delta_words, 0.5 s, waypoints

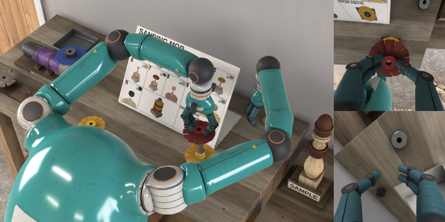R 278 1388 1293, 1 100 -1, -91 0 -42, 38, tips 0 -28 145, 12 27 146, -12 27 146. L 59 1255 1137, -1 100 0, 82 0 -57, 26, tips 0 22 145, 12 -21 146, -12 -21 146. Base. Camera 1468, -2 72 69, 100 3 0

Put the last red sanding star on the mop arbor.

R right 0 open 1t500501500i500500500m500500500 L right 4 down 6 near 4 tipaway 0 close 15t500487496i500509498m500510497 B500500500
